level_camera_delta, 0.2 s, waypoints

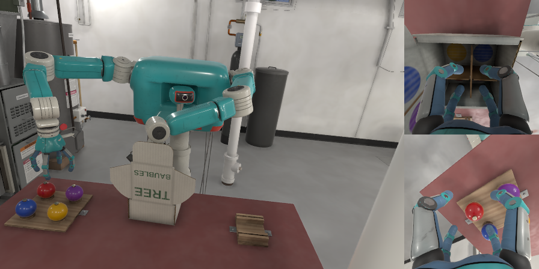R -464 460 756, -1 100 2, 16 2 -99, 88, tips 0 -51 123, 51 0 123, 0 51 123, -51 0 123. L -107 488 722, 3 100 -1, -65 3 76, 45, tips 0 29 123, 28 0 123, 0 -29 123, -30 0 123. Base. Camera 564, 3 36 93, 100 -9 0

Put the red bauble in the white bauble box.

R500500500t500500500i500500500m500500500r500500500 L500500500500500500501t500500500i501500500m500499500r500500500 B500500500
